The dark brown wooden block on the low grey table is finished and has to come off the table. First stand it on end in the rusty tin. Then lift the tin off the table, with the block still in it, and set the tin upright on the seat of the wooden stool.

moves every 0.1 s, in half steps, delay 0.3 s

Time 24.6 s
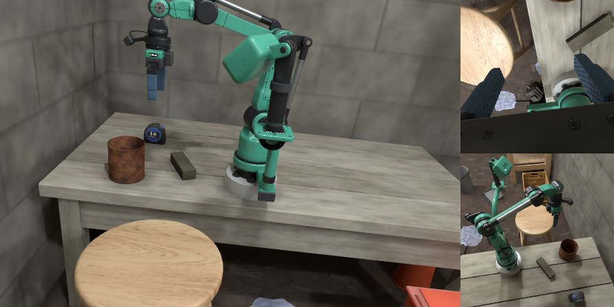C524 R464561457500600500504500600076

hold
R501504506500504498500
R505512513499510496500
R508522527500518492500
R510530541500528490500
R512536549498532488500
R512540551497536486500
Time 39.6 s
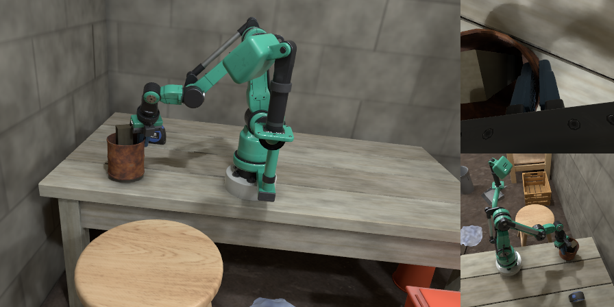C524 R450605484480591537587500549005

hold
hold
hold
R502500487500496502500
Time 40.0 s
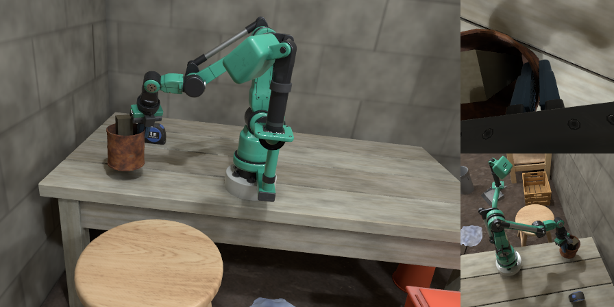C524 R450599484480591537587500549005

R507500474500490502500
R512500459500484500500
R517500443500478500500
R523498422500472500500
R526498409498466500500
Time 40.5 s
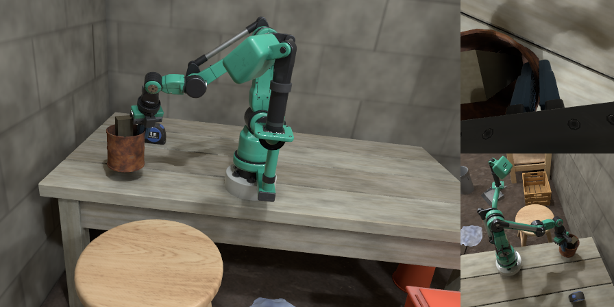C524 R451600482478590536585500552005

R529500402498464500500
R530500396500462500500
R532500394500462500500
R530500396498462500500
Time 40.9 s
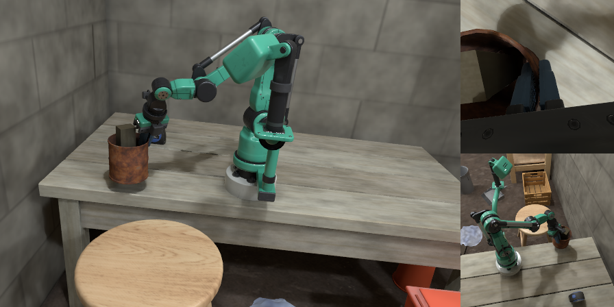C524 R455599466471590531573500568005

R532500394498460500500
R532500394500460500500
R532500394500460500500
R530500396498462500500
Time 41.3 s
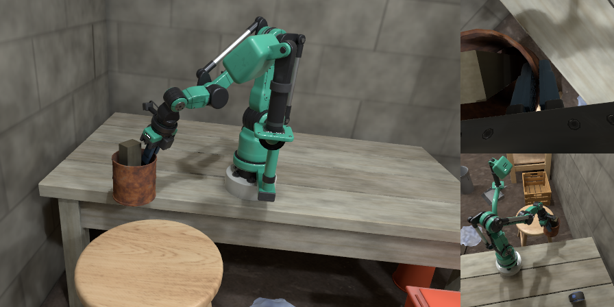C524 R462600444464590522552500585005

R528506407498466500500
R526514417500470500500
R518524437500476500500
R513532454498482498500
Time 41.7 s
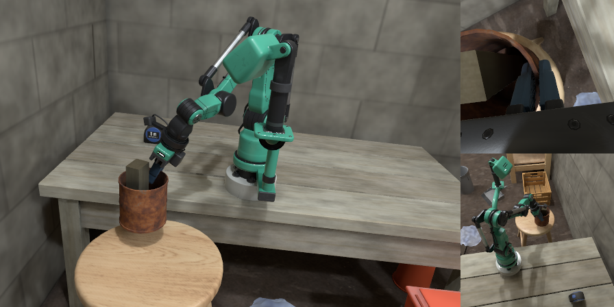C524 R469600422459590511526500597005

R507538476
R502538491500498500500
R500530498
R500520498
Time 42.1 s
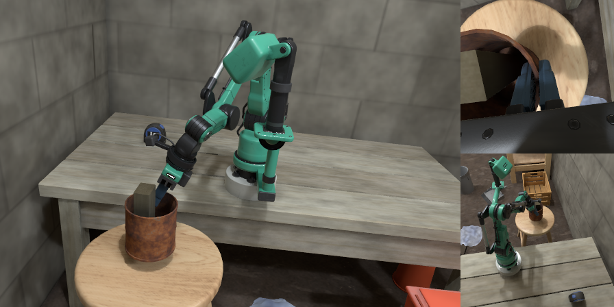C524 R473605408458591503507500600005

R500510500
hold
R500502500
hold
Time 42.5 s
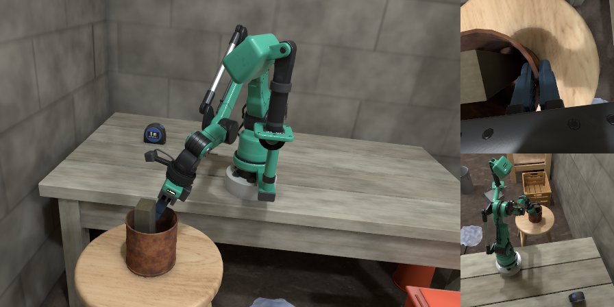C524 R473611407458590503506499600005

R500504500500500500516
hold
hold
hold
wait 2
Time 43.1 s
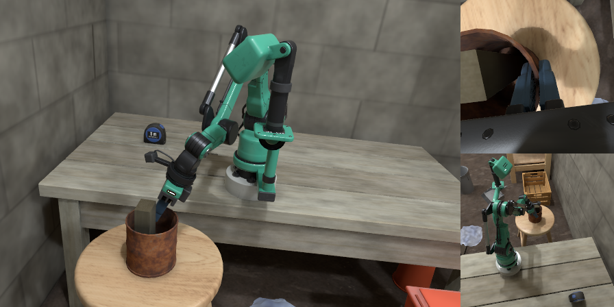C524 R473611407458591503506499600007

R500496500
R500482500
R500466500
R500446500
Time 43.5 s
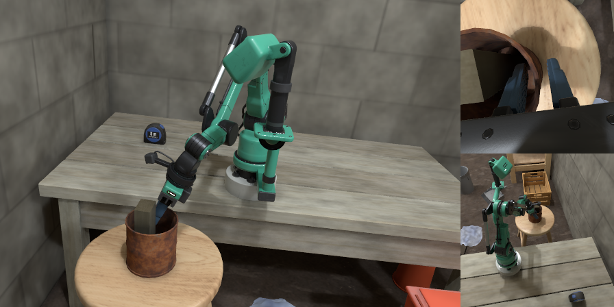C524 R473612407458591503506500600021

R501432504500500500540
R509428514500500500540
R519432525500500500540
R530438539500500500540
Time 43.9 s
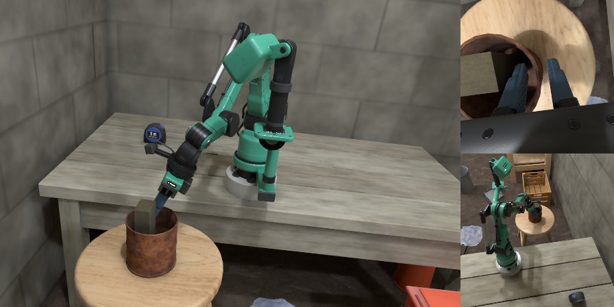C524 R473603407458591503506500600021

R536446548500500500540
R531462543500500500523
R523476532
R513488516
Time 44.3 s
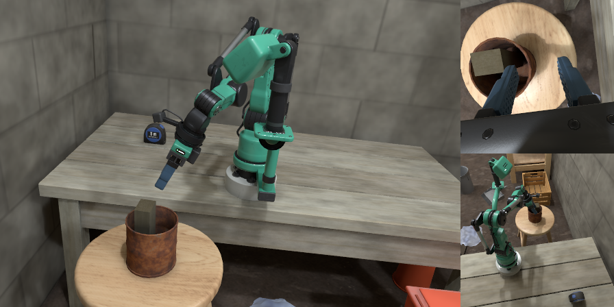C524 R478589413458591503506500600064

hold
R500500500
hold
hold
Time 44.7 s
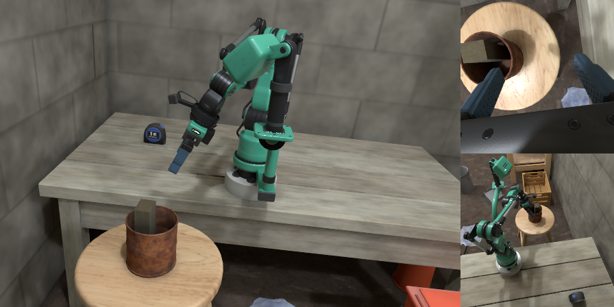C524 R482584419458591503506500600076

hold
hold
hold
hold
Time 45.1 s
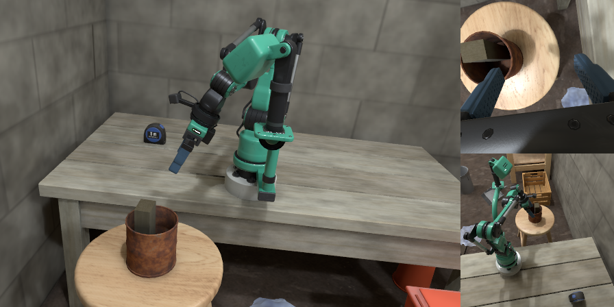C524 R482584419458591503506500600076

hold
hold
hold
hold
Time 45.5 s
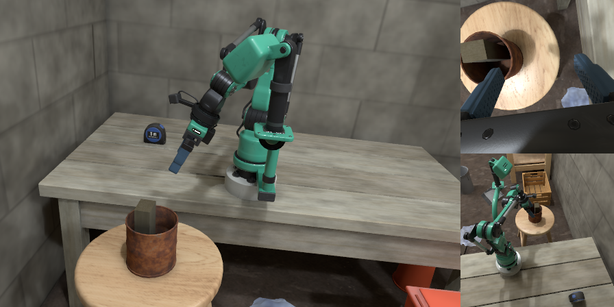C524 R482584419458591503506500600076

done
